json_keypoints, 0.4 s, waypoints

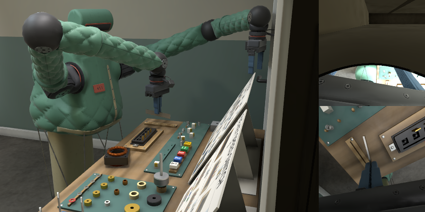R 539 -99 71, 0 -1 -100, -8 -100 1, 2. L 880 126 247, 0 0 -100, 0 -100 0, 110. Camera 1260 -1221 491, -51 81 -29, 85 53 -1
{"right": {"points": [538.5, -98.5, 190.9, 539.7, -88.2, 70.9, 537.9, -110.2, 71.0]}, "left": {"points": [880.6, 125.8, 366.8, 880.5, 61.0, 246.7, 880.4, 191.0, 246.9]}}

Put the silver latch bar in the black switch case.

{"right": {"points": [546.6, -162.7, 192.0, 552.5, -155.6, 71.9, 540.9, -172.1, 72.1]}, "left": {"points": [880.9, 124.5, 366.4, 880.8, 59.9, 246.2, 880.7, 189.9, 246.7]}}
